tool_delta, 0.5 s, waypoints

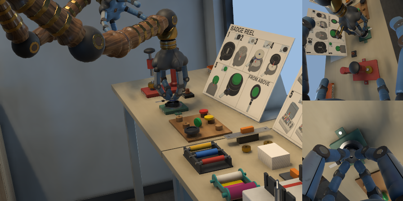R 22 561 1807, 0 100 0, 49 0 -87, 21, tips 0 -22 177, 20 0 177, 0 18 177, -22 0 177. L -121 325 2033, 52 56 -65, -77 -3 -64, 195, tips 0 110 179, 110 0 179, 0 -110 179, -110 0 179. Camera 621, -3 30 95, 99 11 0

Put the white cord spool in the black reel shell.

R499501511500500500501t500500500i499500500m501500500r502500499 L500500500500500500500
